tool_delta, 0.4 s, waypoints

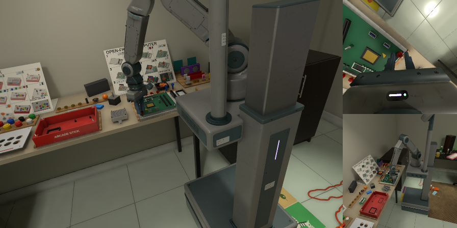R -210 498 872, 0 100 0, -43 0 -90, 25. Base. Camera 544, -6 52 85, 99 11 0

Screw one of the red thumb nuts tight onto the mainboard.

R500500501500500399500
